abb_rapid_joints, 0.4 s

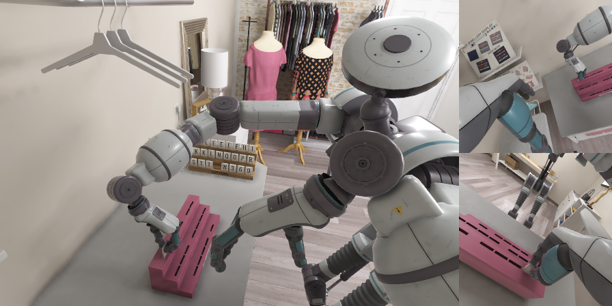R joints 113 7 -107 61 126 -90 -121, 723 81 169, 6 -1 -100, -98 17 -6, 1, tips 21 46 153, 30 67 154, 5 68 154. L joints 33 79 30 140 84 -98 44, 459 381 495, -1 -1 -100, -100 1 1, 119, tips 21 14 152, 30 -130 154, 6 -130 154. Torso joints 459. Base. Camera 529 699 894, -1 -87 -50, -100 -2 5
T_ROB_R: MoveAbsJ [113.2,7.2,-106.9,61.2,126.4,-90.3,-120.9], vmax, fine, tool0;
T_ROB_R: g_MoveTo 1.0;
T_ROB_R: Set_thumb [21.0,46.2,152.9];
T_ROB_R: Set_index [30.1,67.5,154.3];
T_ROB_R: Set_middle [5.2,67.8,154.4];
T_ROB_L: MoveAbsJ [32.6,78.8,30.2,140.4,84.4,-97.5,44.3], vmax, fine, tool0;
T_ROB_L: g_MoveTo 119.0;
T_ROB_L: Set_thumb [21.4,13.5,151.9];
T_ROB_L: Set_index [29.9,-129.6,153.6];
T_ROB_L: Set_middle [5.8,-130.1,154.5];
Set_torso [459.3];
Set_base [0.0,0.0,0.0];

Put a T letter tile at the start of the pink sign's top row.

T_ROB_R: MoveAbsJ [113.2,7.0,-106.8,60.7,126.3,-90.5,-121.1], vmax, fine, tool0;
T_ROB_R: g_MoveTo 4.4;
T_ROB_R: Set_thumb [20.9,44.3,153.1];
T_ROB_R: Set_index [29.8,69.7,154.5];
T_ROB_R: Set_middle [5.4,68.8,154.5];
Set_base [0.0,-0.2,0.0];
